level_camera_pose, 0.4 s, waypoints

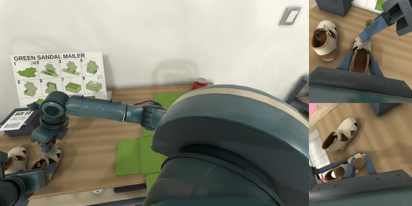R -390 442 316, -47 88 -7, 11 14 98, 27. L -377 467 244, -17 64 75, 98 1 21, 47. Base. Head -60 38. Camera 496, 0 61 79, 100 0 0
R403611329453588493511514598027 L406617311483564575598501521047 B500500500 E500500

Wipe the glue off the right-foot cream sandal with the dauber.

R403611325454588492511515598000 L406618311484564575598501520037
